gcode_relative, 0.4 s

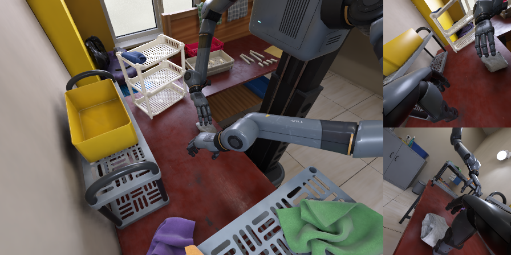R 318 -114 62, 10 42 -90, 21 88 43, 87, tips 17 -5 124, 28 98 125, 6 99 125, -17 100 121. L 451 113 152, 3 -4 -100, -52 85 -4, 52, tips 17 -12 124, 27 -81 125, 6 -81 124, -16 -81 121. Base. Camera 666 444 743, -29 -59 -75, -88 47 -3

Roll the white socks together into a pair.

T1 G91 G1 X-2.3 Y2.0 Z-9.9 A0.0 B0.0 C0.0 S87.4
T2 G91 G1 X0.0 Y0.0 Z0.0 A0.0 B0.0 C0.0 S52.1
